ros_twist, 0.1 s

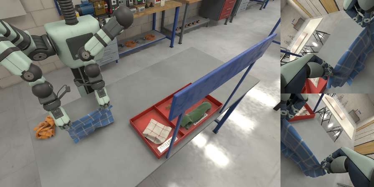R 430 -232 189, -17 -1 -99, 98 4 -17, 0, tips 12 36 105, 18 42 105, 4 41 105, -11 38 102. L 428 -56 191, -17 1 -99, -98 8 17, 0, tips 13 -36 106, 18 -46 107, 2 -40 106, -11 -38 102. Base. Camera 922 -155 770, -58 39 -72, 57 82 -1

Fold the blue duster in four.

right_twist: {linear: {x: 0.063, y: -0.007, z: -0.041}, angular: {x: 0.03, y: -0.02, z: 0.01}}
right_gripper: {position: 0.000}
right_thumb: {thumb_x: 0.000, thumb_y: 0.000, thumb_z: 0.000}
right_index: {index_x: 0.000, index_y: 0.000, index_z: 0.000}
right_middle: {middle_x: 0.000, middle_y: 0.000, middle_z: 0.000}
right_ring: {ring_x: 0.000, ring_y: 0.000, ring_z: 0.000}
left_twist: {linear: {x: 0.060, y: 0.009, z: -0.041}, angular: {x: 0.00, y: 0.00, z: 0.00}}
left_gripper: {position: 0.000}
left_thumb: {thumb_x: 0.000, thumb_y: 0.000, thumb_z: 0.000}
left_index: {index_x: 0.000, index_y: 0.000, index_z: 0.000}
left_middle: {middle_x: 0.000, middle_y: 0.000, middle_z: 0.000}
left_ring: {ring_x: 0.000, ring_y: 0.000, ring_z: 0.000}
cmd_vel: {linear: {x: 0.000, y: 0.000}, angular: {z: 0.00}}
